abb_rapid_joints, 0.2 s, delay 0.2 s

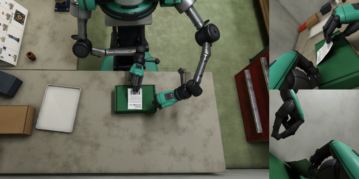R joints 44 16 -84 106 -59 -99 78, 482 8 125, 81 -29 -51, 53 -3 85, 0, tips 15 42 123, 24 53 125, 7 51 125, -10 43 56, -22 41 51. L joints 64 40 -52 80 102 -70 -57, 560 117 126, 3 -19 -98, -14 97 -19, 0, tips 15 -41 124, 23 -50 125, 6 -49 125, -10 -41 60, -22 -40 55. Torso joints 235. Base. Camera 831 -54 1111, -33 5 -94, 7 100 3
T_ROB_R: MoveAbsJ [43.6,15.7,-83.8,105.7,-59.3,-99.4,77.8], vmax, fine, tool0;
T_ROB_R: g_MoveTo 0.0;
T_ROB_R: Set_thumb [15.1,41.6,123.3];
T_ROB_R: Set_index [23.5,53.3,125.0];
T_ROB_R: Set_middle [6.6,51.4,124.8];
T_ROB_R: Set_ring [-10.5,43.4,56.2];
T_ROB_R: Set_little [-22.1,41.5,50.8];
T_ROB_L: MoveAbsJ [64.2,40.5,-51.6,80.5,101.5,-70.3,-56.6], vmax, fine, tool0;
T_ROB_L: g_MoveTo 0.0;
T_ROB_L: Set_thumb [15.4,-40.8,123.9];
T_ROB_L: Set_index [23.5,-49.9,125.2];
T_ROB_L: Set_middle [6.3,-49.1,124.8];
T_ROB_L: Set_ring [-9.8,-41.1,60.4];
T_ROB_L: Set_little [-21.6,-40.4,54.9];
Set_torso [235.4];
Set_base [0.0,0.0,0.0];

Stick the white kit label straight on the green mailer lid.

T_ROB_R: MoveAbsJ [42.4,15.6,-85.4,104.5,-60.5,-100.1,79.7], vmax, fine, tool0;
T_ROB_R: Set_thumb [14.2,53.1,119.0];
T_ROB_R: Set_index [22.6,48.1,123.2];
T_ROB_R: Set_middle [5.7,44.5,121.0];
T_ROB_R: Set_ring [-10.7,43.6,56.0];
T_ROB_R: Set_little [-21.7,41.5,50.7];
T_ROB_L: MoveAbsJ [64.2,40.4,-51.6,80.4,101.5,-70.2,-56.7], vmax, fine, tool0;
T_ROB_L: Set_thumb [15.4,-43.7,122.9];
T_ROB_L: Set_index [23.0,-47.9,124.8];
T_ROB_L: Set_middle [6.2,-48.4,123.9];
T_ROB_L: Set_ring [-9.9,-41.2,59.8];
T_ROB_L: Set_little [-21.3,-40.4,55.1];
Set_base [0.0,0.1,0.0];
